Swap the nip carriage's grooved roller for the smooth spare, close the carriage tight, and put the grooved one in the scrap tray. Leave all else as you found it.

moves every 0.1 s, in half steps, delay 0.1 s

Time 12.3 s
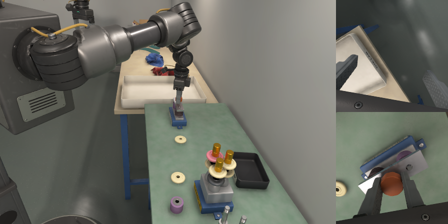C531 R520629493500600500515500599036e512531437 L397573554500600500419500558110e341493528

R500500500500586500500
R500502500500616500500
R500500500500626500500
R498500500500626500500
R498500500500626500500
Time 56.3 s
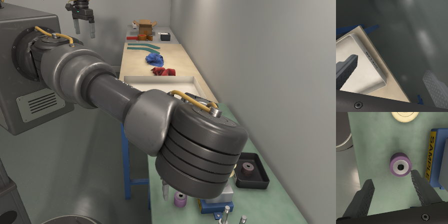C531 R515641363500600500595500532063e513548308 L396573553500600500419500558110e341493528

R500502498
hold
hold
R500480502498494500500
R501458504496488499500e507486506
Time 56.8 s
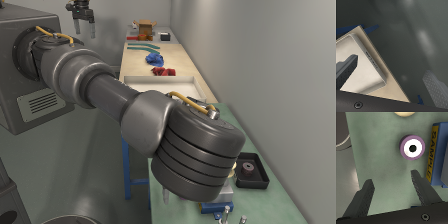C531 R515642362500600500595500532063e512548307 L397573554500600500419500558110e341493528

R504430509495480497500e509476508 Le500498500
R506412509493476496500e512466513 Le498498500
R506418509493478496500e513458517
R504434509494482499500e513450517
R504448509496484499500e511444517
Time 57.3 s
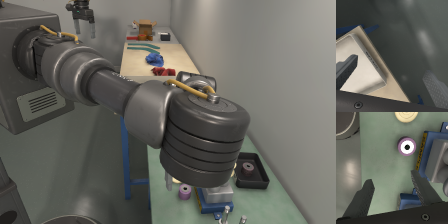C531 R516627364503600496589499546063e514543309 L397573554500600500419500558110e341493528

R505452507496486499500e508446520
R507456508496488499500e507452516
R505468507498492500500e504468511
R505478507498494500500e505480507
R504484503e501476506
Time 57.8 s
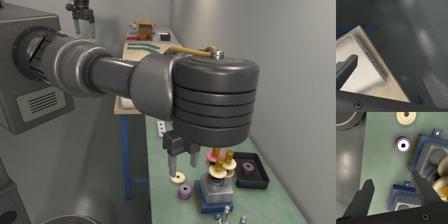C531 R517616366504600493584500555063e516531313 L397573554500600500419500558110e341493528

R501486494e491438506
R499484494500498498500e483396521
R499482504498494498500e490370549
R499482514498492498500e495384562
R501484515498492500500e495414552
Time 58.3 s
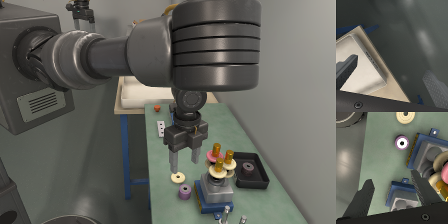C531 R518612365505600493582500557063e514514318 L397573553500600500419500558110e341493528

R502484509500494500500e490438537
R504484503500496500500e488448528
R504484501500496498500e486454526
R502484502500496498500e486456528
R501482506498494500500e488458528
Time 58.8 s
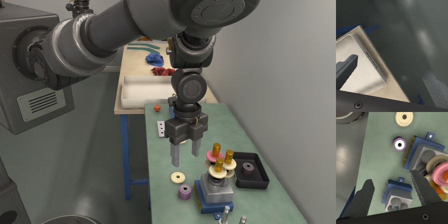C531 R518608368506599492579500561063e513497328 L397573553500600500419500558110e341493528

R505474513498492500500e484452538
R510468522498488498500e484454539
R511486525496486497500
R510518522496484497500
R511562517496480497500
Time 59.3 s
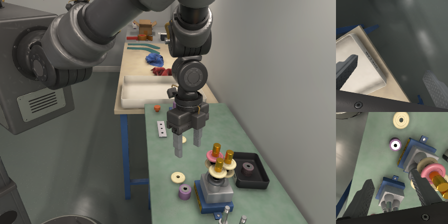C531 R520602372509599491574500568063e510487337 L396573554500600500419500558110e341493528

R512592513495474495500
R508608510495470493500
R505612507496470491500e570608545
R503610505496470491500
R502604500495470493500
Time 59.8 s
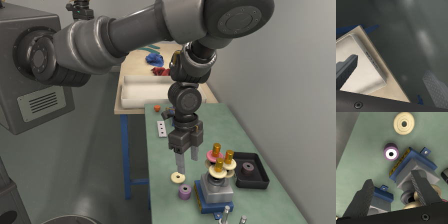C531 R522623375515598489558500582063e526507347 L397573554500600500419500558110e341493528

R500584500497476493500
R500562498499486496500
R500534500
R498514500500498500500
hold
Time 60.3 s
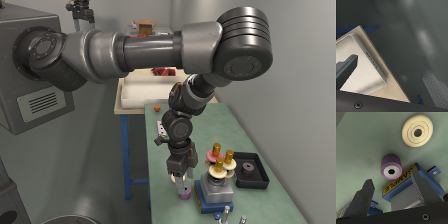C531 R522642375521597489544500590063e534525353 L397573554500600500419500558110e341493528

hold
hold
R500518500
R502538502
R500550502
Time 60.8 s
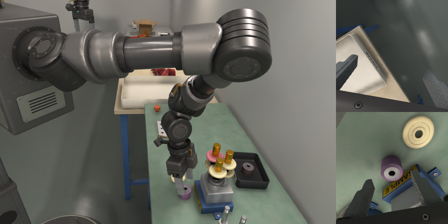C531 R522643375521597490543500590063e534526353 L397573554500600500419500558110e341493528

R500546502
R498528500
hold
R500500500
R500500500500500500460
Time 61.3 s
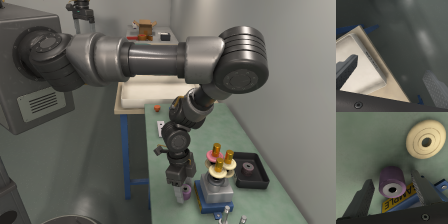C531 R522652375521597489544500590063e536533357 L397573554500600500419500558110e341493528

R500500500500500500460
R500500500500500500460
R500500500500500500460
R500500500500500500490
R500500500500500500490
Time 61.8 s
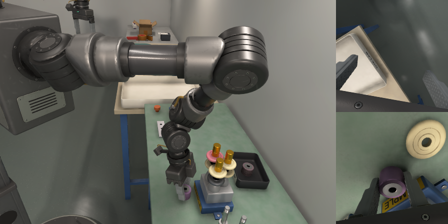C531 R522652375521597489544500590039e536533356 L397573554500600500419500558110e341493528

R500500500500500500490
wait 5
Re498512481
Re496520469
R498494500e494520460
R496478497502502502500e491498463
R489462494503508505500e486484450
